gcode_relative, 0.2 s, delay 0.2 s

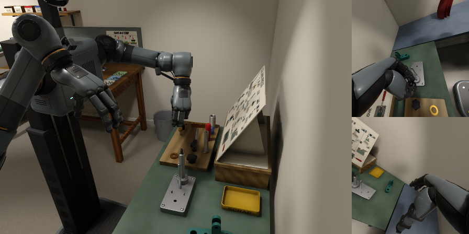R 466 -317 450, 0 0 -100, 100 0 0, 96, tips 17 -13 122, 29 106 123, 6 107 125, -18 107 121. L 510 35 256, -23 6 -97, -53 83 18, 13, tips 17 -30 123, 25 -60 124, 6 -61 124, -13 -42 57. Base. Camera 866 -736 742, -36 80 -48, 92 39 -4

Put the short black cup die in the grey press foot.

T2 G91 G1 X13.1 Y-43.1 Z-16.6 A1.8 B-2.0 C7.2 S0.0
